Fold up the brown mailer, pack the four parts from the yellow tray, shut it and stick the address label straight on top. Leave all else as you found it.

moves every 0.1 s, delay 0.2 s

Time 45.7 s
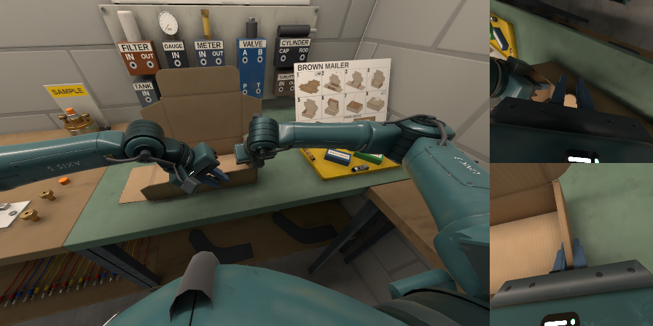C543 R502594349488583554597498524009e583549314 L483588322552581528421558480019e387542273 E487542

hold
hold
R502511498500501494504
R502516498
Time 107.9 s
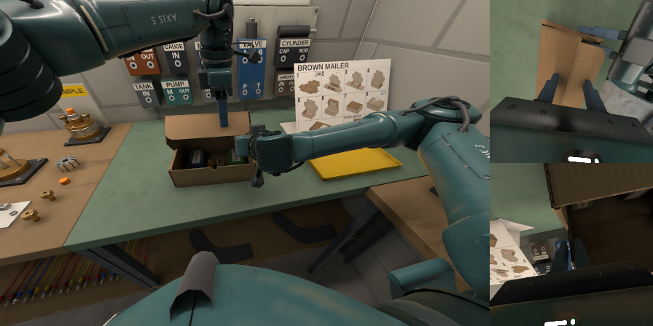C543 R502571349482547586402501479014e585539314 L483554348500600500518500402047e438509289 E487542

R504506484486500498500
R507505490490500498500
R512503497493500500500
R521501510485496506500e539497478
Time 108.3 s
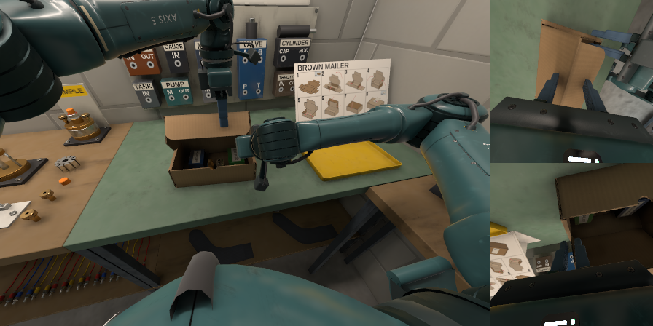C543 R503574341485564575402501479014e586538314 L483554347500600500518500402047e438509289 E487542

R528498523475493513500
R520496534470492517500
R505497541469491517500
R493500541472492514500
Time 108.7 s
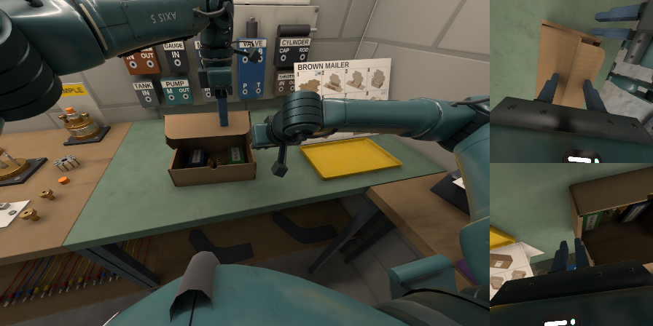C543 R512573345476578557404488475014e600537306 L483554347500600500518500402047e438509289 E487542

R488501540475493512500
R485502537478494510500
R483503535482495507500
R481504532487497505500
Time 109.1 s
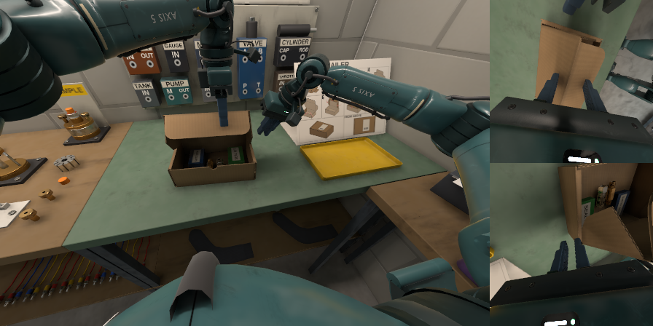C543 R510572362454587518412458476014e596539308 L483554347500600500518500402047e438509289 E487542

R481504531489498504500
R479514526491498503500
R476528520494498502500
R478536510497499500500
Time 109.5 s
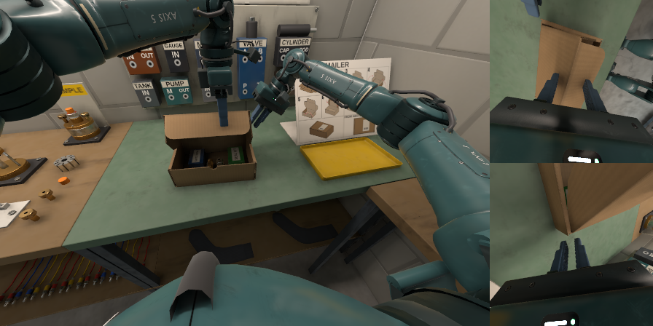C543 R502573376445583495418445482014e576541318 L483554347500600500518500402047e438509289 E487542

R485534498
R493523489500501500500
R499511484500501500500
R502504488
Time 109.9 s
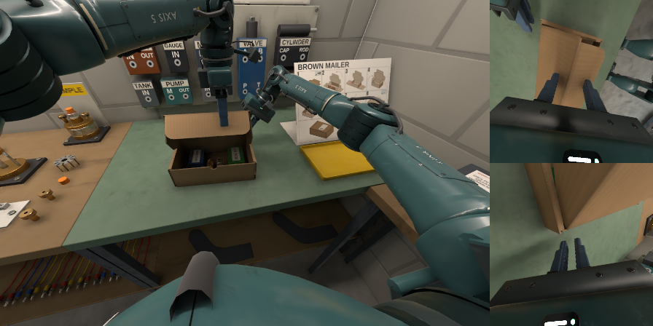C543 R493585379444582489420443484014e562546320 L483554347500600500518500402047e438509289 E487542

R502501495
hold
hold
L498508502502502500492
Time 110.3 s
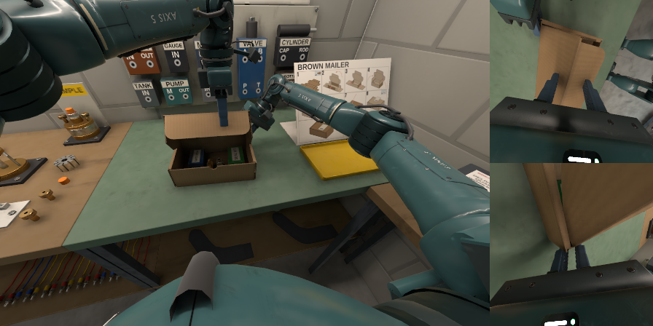C543 R493588375444582490420443484014e568548319 L483554347500600500518500402047e438509289 E487542

L498513502505504501500
L498515500511503502492
R500501500 L498514499517501502496e474486491
L498516496520500502500e474483488
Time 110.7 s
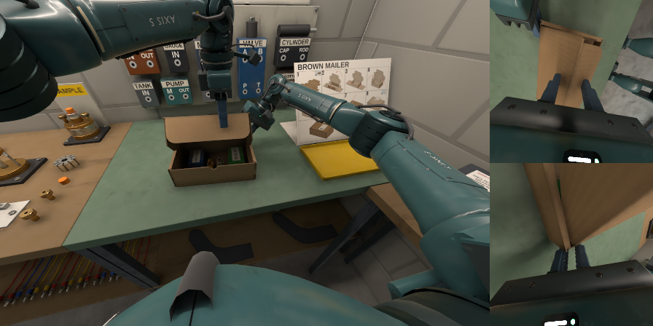C543 R494588375444582490420443484014e568548319 L483556347499600503515503401040e436509289 E487542

L499518493520499503500
L499520491520499503500
L499521491520499502500
L499521492519500502500
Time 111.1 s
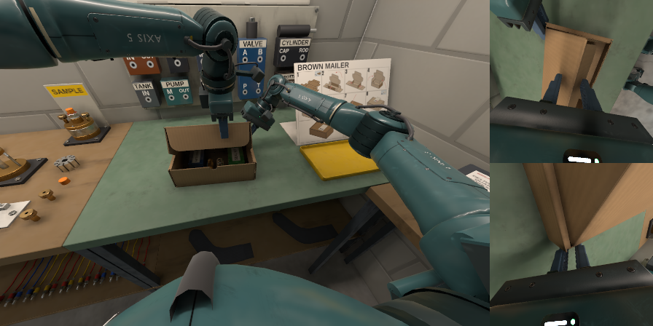C543 R494588375444582490420443484014e568548319 L483562345496596528513529405036e427503284 E487542

L498519493517500502500
L498518494514500502500
L499516495512499502500
L499514497509499501500
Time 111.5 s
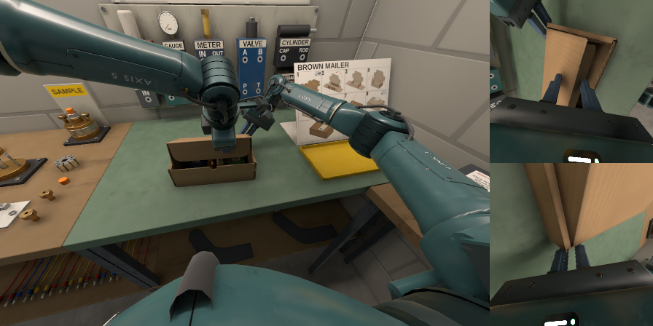C543 R493588375444582490420443484014e568548319 L484569341493584553511554416036e425499281 E487542

L498510498507500500500
L498506499
hold
hold
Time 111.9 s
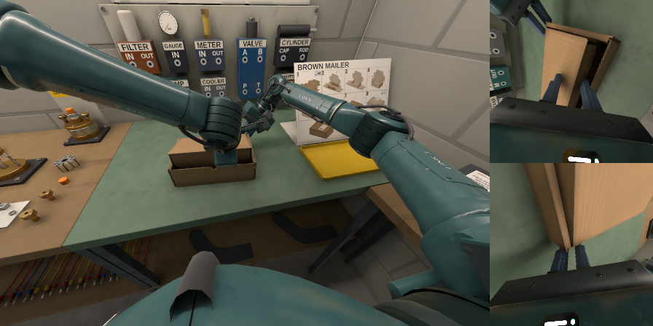C543 R493588375444582490420443484014e568548319 L484574340491575565510566425037e427498281 E487542

L500504497491500499507
L500506495483500498500
L500506495477499497500
L500505497473499497500
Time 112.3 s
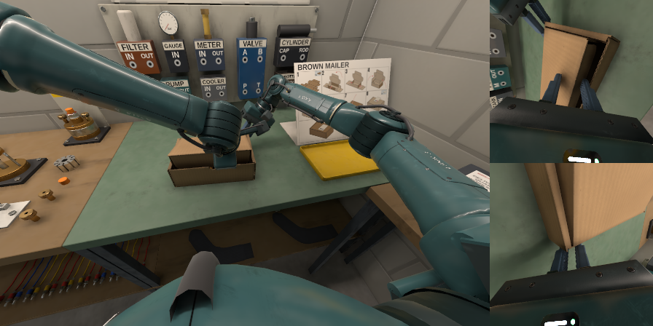C543 R493588374444582489420443484014e568548319 L484575339492578563510563423038e427498281 E487542

L500505497470500496500
L500505497470500495500
L500507497472500496500
L500508498475500496500
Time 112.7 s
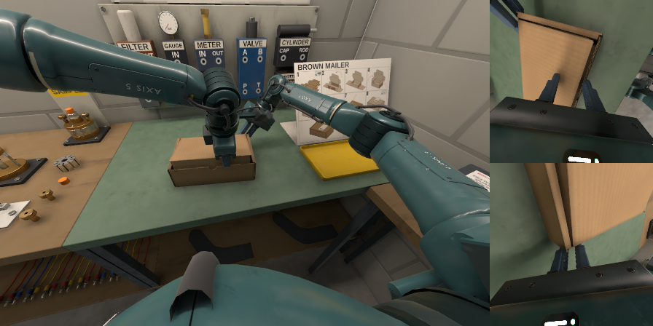C543 R493588374444582489420443484014e568548319 L484577337495595530513530406044e424505285 E487542

L500508499482500497500
L500507499490501498500
L500506500495501499500
R500498501 L501501500498500500500
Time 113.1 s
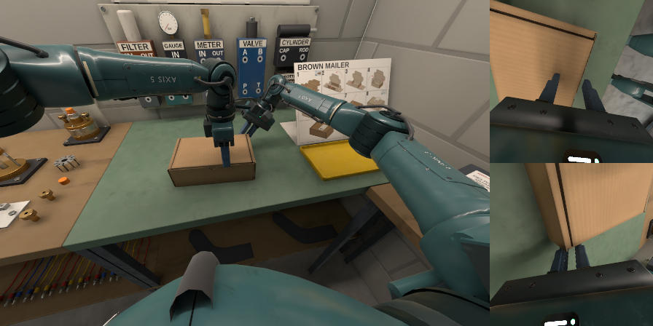C544 R494588374444582489420443484014e568548319 L484580336501600495514495401044e428516290 E487542

R506486506500502500500 L502488501
R513473509500505499500 L503476502501500500500
R526466501502506496500 L507476506510503499500
R535465489503506492500 L510487511520506498500e493480491
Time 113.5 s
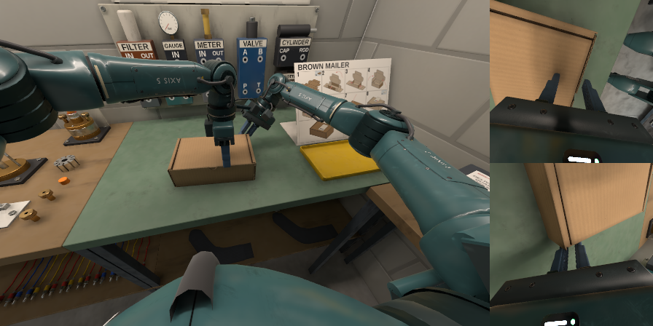C544 R494586375444582490419443485014e568547319 L485579337501600491514491401044e430517290 E487542

R543466481504506490500 L513494515526507498500
R545468476504506488500 L514497516527507498500
R547472473504506488500 L516498516528508498500
R548476470505506488500 L516498516528508498500
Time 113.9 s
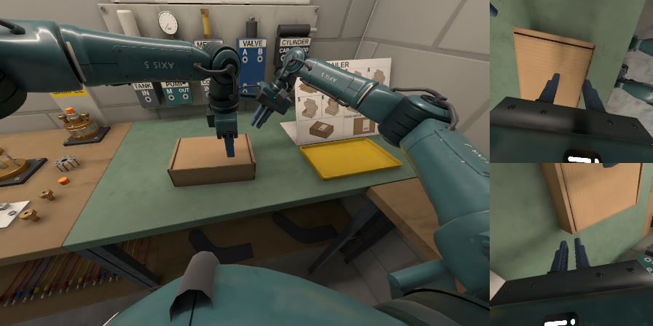C543 R508571372451587499413452490014e581539316 L488573341503599516507516401044e428509287 E487542

R549483467505507489500 L517497516528508498500
R550488465505508490500 L517497516528508498500
R550492465505508490500 L517496515528508498500
R550493464505508490500 L517496515528508498500
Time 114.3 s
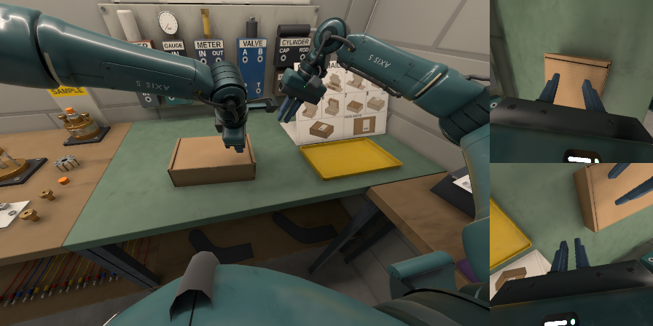C544 R529561360468594510405468496014e599532305 L495571348509584554497554416044e428503284 E487542

R550493464505508490500 L517495515528508498500
R551493463505508490500 L516494513526507498500
R551493463505508490500 L511495507517505498500
R551493462506508489500 L505497503
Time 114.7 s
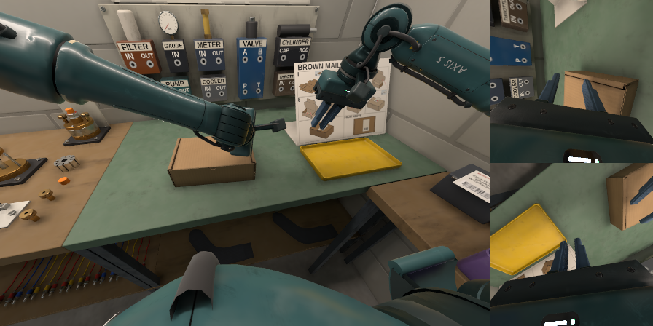C543 R550558345483596522402481506014e615533290 L502570354519555581490583445044e431504285 E487542

R551493463505508489500
R547493466505508491500
R531496478503505494500
hold
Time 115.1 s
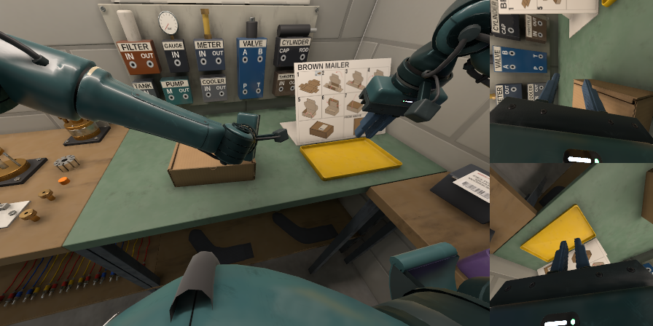C543 R572555329501595531402495517014e626536271 L505568356523542588489591459044e432508287 E487542

R501500500
hold
hold
B500500495
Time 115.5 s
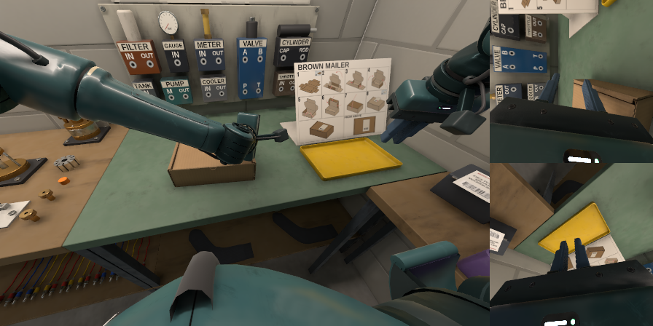C544 R580554324507594534402500522014e628538264 L505569356523543587489590459044e432508287 E487542

B501499486
B501499475
B502498465
B502498455
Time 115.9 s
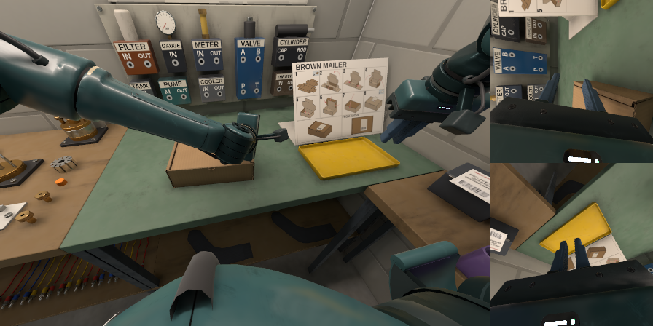C543 R580554324507594534402500521014e628538264 L505568356523543588489590459044e432508287 E487542

B503497446
B503497438
B504496432
B504496428
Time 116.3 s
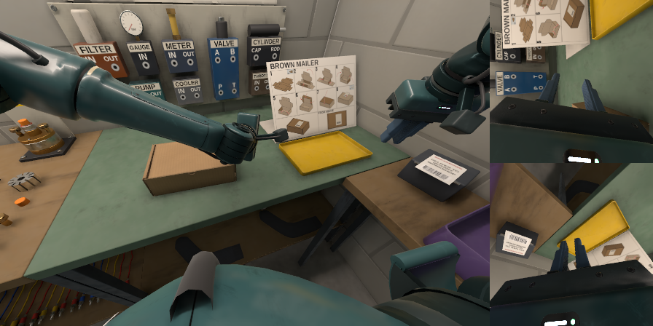C544 R580554324507594534402500521014e628538264 L505568356523543587489590459044e432508287 E487542

B504496424
B503496421
B503496419
B504496419
